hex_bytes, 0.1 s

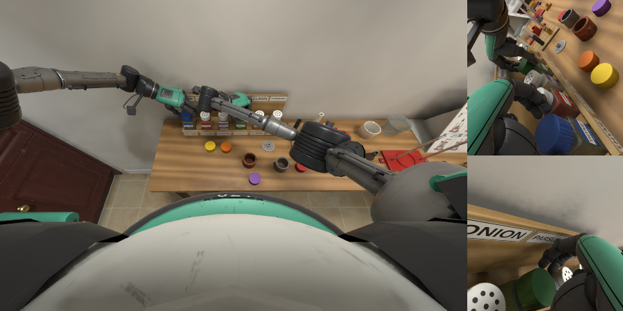R 33 515 452, 28 96 3, 66 -21 72, 54, tips 15 12 125, 24 80 125, 7 81 125, -10 41 62, -22 40 56. L -199 515 451, 23 96 17, -96 20 16, 54, tips 15 -12 124, 24 -81 125, 6 -81 125, -10 -41 63, -22 -40 56. Base. Head 0 63. Camera 1433, 0 90 44, 100 0 0

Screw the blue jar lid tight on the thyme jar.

7FE7F97F578587D62D7238008008008008008008008008008008008008008008007FD8037EF7A778D62671E800800800800800800800800800801801811800800800800800800800800
